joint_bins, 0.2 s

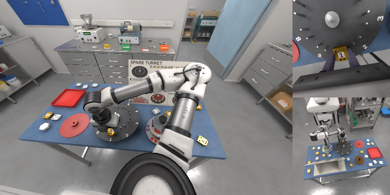R joints 25 106 -85 140 -77 80 111, 452 223 69, 1 0 -100, 6 -100 0, 38. Torso joints 611. Base. Head 8 46. Camera 250 11 553, 69 10 -72, 14 -99 0

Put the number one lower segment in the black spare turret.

127 127 125 128 125 127 129 65 128 128 128 128 128 128
